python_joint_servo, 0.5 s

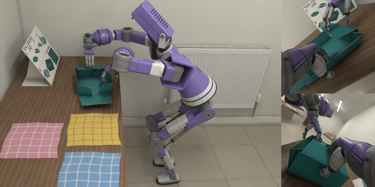R joints -58 132 90 64 155 -78 -89, 578 -171 97, -4 48 -87, -6 87 49, 77, tips 15 1 124, 21 93 126, 4 93 125, -12 94 122. L joints 143 14 -104 123 63 -85 112, 449 -47 61, -1 0 -100, -100 0 1, 44, tips 15 -17 124, 21 -77 125, 4 -76 125, -13 -77 122. Torso joints 267. Base. Camera 471 1662 1051, -11 -84 -54, -99 9 6
right.servo_j([-1.014, 2.299, 1.573, 1.122, 2.707, -1.354, -1.547])
right.gripper.move(0.077)
right.move_thumb(0.015, 0.001, 0.124)
right.move_index(0.021, 0.093, 0.126)
right.move_middle(0.004, 0.093, 0.125)
right.move_ring(-0.012, 0.094, 0.122)
left.servo_j([2.490, 0.252, -1.815, 2.148, 1.103, -1.490, 1.955])
left.gripper.move(0.044)
left.move_thumb(0.015, -0.017, 0.124)
left.move_index(0.021, -0.077, 0.125)
left.move_middle(0.004, -0.076, 0.125)
left.move_ring(-0.013, -0.077, 0.122)
torso.move(0.267)
base.move(0.000, 0.000, 0.000)

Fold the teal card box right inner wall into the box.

right.servo_j([-1.013, 2.300, 1.571, 1.123, 2.705, -1.353, -1.545])
right.move_middle(0.004, 0.093, 0.126)
left.servo_j([2.489, 0.253, -1.816, 2.142, 1.103, -1.487, 1.947])
left.gripper.move(0.029)
left.move_thumb(0.015, -0.024, 0.124)
left.move_index(0.021, -0.068, 0.125)
left.move_middle(0.004, -0.066, 0.125)
left.move_ring(-0.013, -0.067, 0.122)
